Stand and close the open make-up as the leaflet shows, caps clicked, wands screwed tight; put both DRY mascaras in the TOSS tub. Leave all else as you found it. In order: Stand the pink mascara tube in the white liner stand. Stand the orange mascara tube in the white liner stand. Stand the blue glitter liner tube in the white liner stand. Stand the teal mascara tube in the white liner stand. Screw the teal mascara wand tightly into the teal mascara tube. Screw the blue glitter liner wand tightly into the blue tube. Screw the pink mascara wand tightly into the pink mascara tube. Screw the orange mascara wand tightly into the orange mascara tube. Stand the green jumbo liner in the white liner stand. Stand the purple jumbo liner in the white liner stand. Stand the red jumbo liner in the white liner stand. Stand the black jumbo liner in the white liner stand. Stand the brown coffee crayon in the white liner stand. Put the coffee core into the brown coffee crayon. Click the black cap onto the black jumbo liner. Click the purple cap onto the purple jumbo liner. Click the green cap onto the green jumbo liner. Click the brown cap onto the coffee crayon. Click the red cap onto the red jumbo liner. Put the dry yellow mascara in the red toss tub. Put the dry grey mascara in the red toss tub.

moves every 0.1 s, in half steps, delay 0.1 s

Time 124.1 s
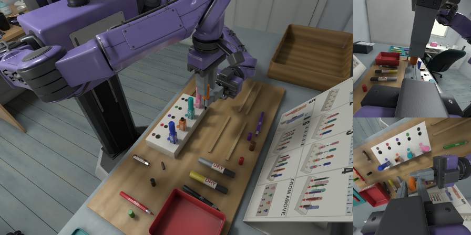C548 R511600365501600501567499575017e433559336 L509610363434500425425500566001e525609486

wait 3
L499500501500502500523
hold
hold
L500500500500500500500
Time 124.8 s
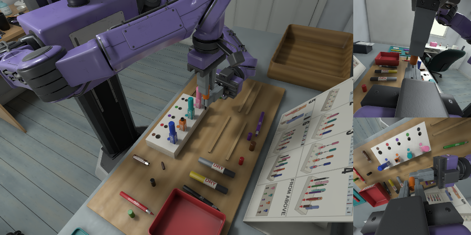C548 R511600365501600501567499575017e433559336 L509610363433500426426500567001e525609486

hold
hold
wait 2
L509500511
L526500530
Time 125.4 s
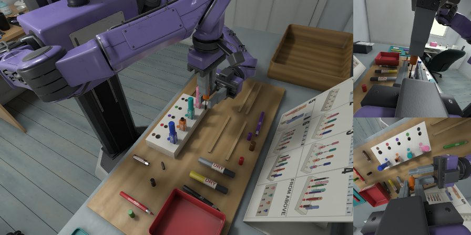C548 R511600365501600501567499575017e433559336 L509610363433500426426500567024e525609486

R492502500500488500500e497512492 L542504551513498510500
R479506499500468500500 L550512564536494523500
R460512498500440500500 L546520565559490540500
R446518496500416500500e471538455 L538526561576486550500
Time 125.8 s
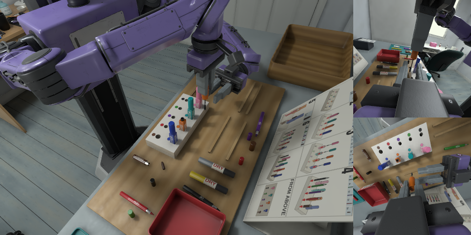C548 R510600365501600501562499579017e432560335 L515611370434502425425492566024e525606491

R435520496499400501500e468550453 L531528557586484557500
R431522495499394501500 L528530557589482560500
R435520496499400501500 L528530557589480560500
R445518497499416501500 L528532557588476561500
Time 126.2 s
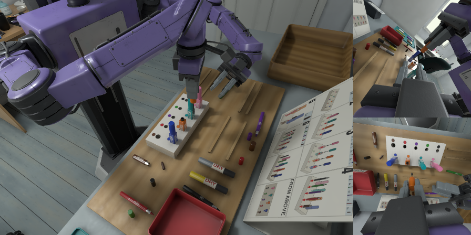C548 R500603364501600500516500599017e427567327 L521615380438517423430444544024e525596500

R460512498500440503500 L528532557588470561500
R479508499500466503500 L528532557586466560500
L528532557585462559500
L528530557584458557500
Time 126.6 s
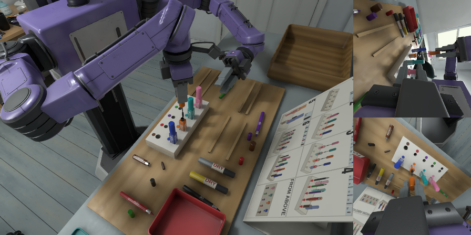C548 R493606363500600500476500597017e423573323 L526621390441535427457410491024e523587507

L528532557583454554500
L528530557583450554500
L528530557582446553500
L530530559578442552500
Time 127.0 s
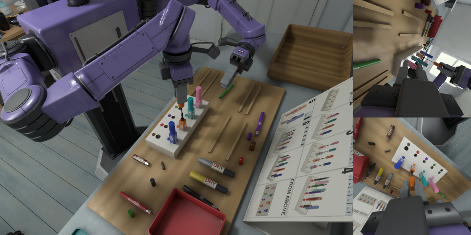C548 R493606363500600500475500597017e423573323 L530626400446550432494418443024e521584511

L530530559575438549500
L530530559575432546500
L530530559573430545500
L530530559573428542500
